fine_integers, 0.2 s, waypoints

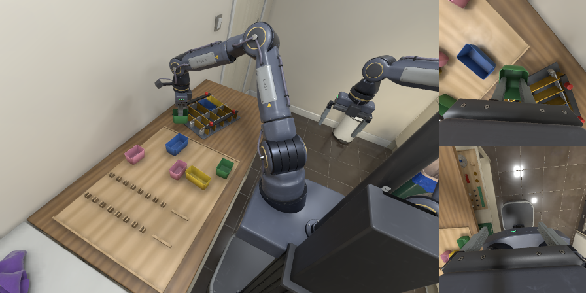R 305 52 283, 0 0 -100, 0 -100 0, 110. L 213 667 128, 0 0 -100, 80 60 0, 28. Base. Camera -434 251 695, 68 21 -70, 43 -89 15
30483,5226,28348,31391,-2,-26,11000,21283,66727,12752,-14112,-28033,-45,2815,0,0,0

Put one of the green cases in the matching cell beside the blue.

30517,5250,28330,31410,3,-13,11000,28307,63466,12566,-18114,-25600,-20,2983,50,2,-3
